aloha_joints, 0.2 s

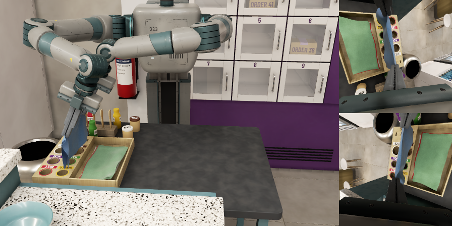R joints 100 34 -105 87 84 -103 -124, 669 -324 182, -3 -43 -90, 7 90 -43, 2. L joints 98 -9 -98 86 -82 56 89, 495 -309 184, -3 -44 -90, -7 -90 44, 2. Torso joints 716. Base. Camera 1724 41 731, -91 -2 -41, -2 100 -1
[1.702, -0.156, -1.703, 1.493, -1.426, 0.976, 1.547, 0.01, 1.738, 0.591, -1.826, 1.521, 1.463, -1.789, -2.170, 0.01, 0.716, 0.000, 0.000, 0.000]

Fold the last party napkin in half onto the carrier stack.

[1.690, -0.141, -1.709, 1.504, -1.437, 0.960, 1.553, 0.00, 1.729, 0.576, -1.829, 1.519, 1.457, -1.788, -2.155, 0.00, 0.716, 0.000, 0.000, 0.000]
